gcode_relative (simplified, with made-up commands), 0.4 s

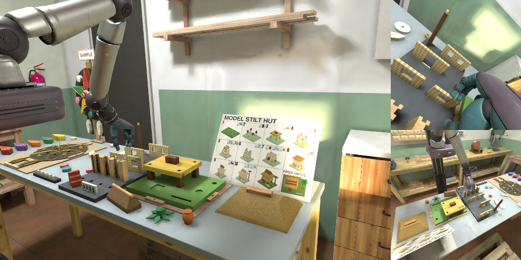R 513 143 136, 0 -2 -100, 100 -2 0, 41, tips 15 19 124, 24 75 125, 7 75 125, -10 40 66, -21 39 60. Base. Camera -244 -718 455, 82 53 -23, 54 -84 -4

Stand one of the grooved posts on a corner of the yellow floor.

G91 G1 X-22.5 Y90.6 Z-8.8 A0.7 B0.1 C0.0 S41.1
